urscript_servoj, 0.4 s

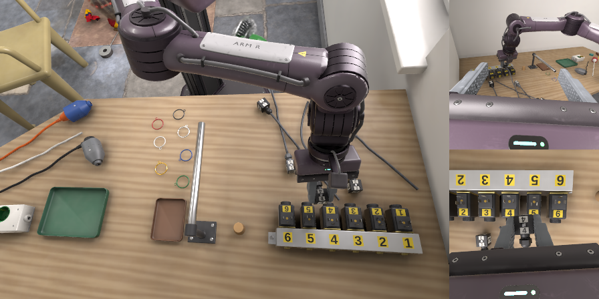R joints 102 32 -107 61 -79 -11 -13, 675 -332 111, 30 -32 -90, -74 -67 0, 27. L joints 40 47 -4 109 -66 32 -113, 491 114 364, 17 -98 -7, -99 -17 1, 110. Torso joints 622. Camera 659 -513 693, -35 22 -91, 76 63 -14
servoj([1.7803, 0.5520, -1.8727, 1.0652, -1.3781, -0.1943, -0.2341]) # right
rq_move(192) # right
servoj([0.6946, 0.8272, -0.0776, 1.9096, -1.1576, 0.5607, -1.9672]) # left
rq_move(0) # left
set_torso([0.622])

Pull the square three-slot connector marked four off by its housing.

servoj([1.7831, 0.5649, -2.0178, 1.2451, -1.2789, -0.1671, -0.0638]) # right
rq_move(255) # right
servoj([0.7020, 0.8262, -0.0816, 1.9057, -1.1589, 0.5595, -1.9656]) # left
set_torso([0.620])
